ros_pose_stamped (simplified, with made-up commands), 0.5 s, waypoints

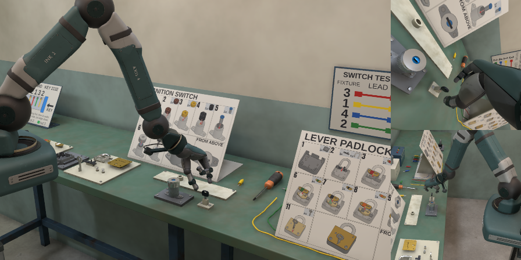R 517 -244 80, 2 -43 -90, 100 5 0, 29, tips 16 17 124, 16 77 125, 7 44 74. Camera -310 -1100 650, 65 69 -32, 73 -68 -1
pose: {position: {x: 0.5171, y: -0.2438, z: 0.0797}, orientation: {x: 0.674, y: 0.705, z: -0.152, w: 0.161}}
gripper: {position: 0.0287}
thumb: {thumb_x: 0.0158, thumb_y: 0.0166, thumb_z: 0.1239}
index: {index_x: 0.0155, index_y: 0.0767, index_z: 0.1254}
middle: {middle_x: 0.0067, middle_y: 0.0440, middle_z: 0.0738}

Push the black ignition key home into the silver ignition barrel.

pose: {position: {x: 0.5188, y: -0.2504, z: 0.0704}, orientation: {x: 0.638, y: 0.722, z: -0.178, w: 0.201}}
gripper: {position: 0.0285}
thumb: {thumb_x: 0.0161, thumb_y: 0.0169, thumb_z: 0.1239}
index: {index_x: 0.0155, index_y: 0.0766, index_z: 0.1254}
middle: {middle_x: 0.0067, middle_y: 0.0440, middle_z: 0.0739}
